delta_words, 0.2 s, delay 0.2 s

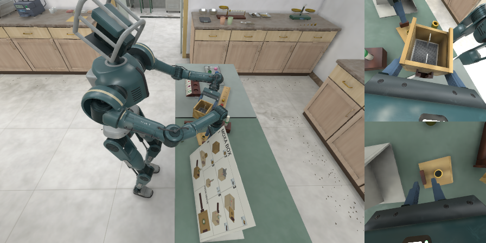R 174 828 632, -18 98 -2, -17 -1 99, 31. L 172 783 849, -39 69 -61, -85 -1 53, 93. Base. Camera 894, 2 74 67, 100 -2 0

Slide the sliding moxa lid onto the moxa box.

R left 8 down 35 near 8 ccw 1 L up 1 tipaway 0 close 10 B500500500
